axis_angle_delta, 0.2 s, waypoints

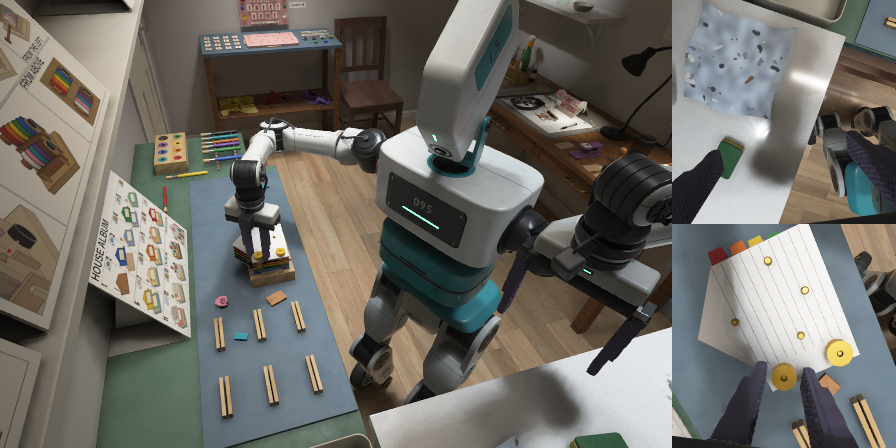R 367 -335 117, -1 0 -100, -50 87 0, 36. L 287 334 403, 0 0 -100, 0 -100 0, 128. Base. Camera 767 374 912, -53 -54 -65, -73 68 3

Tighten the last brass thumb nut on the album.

right position: 0.0 0.0 0.0; gripper: 0.0
base: 0.0 0.0 0.0
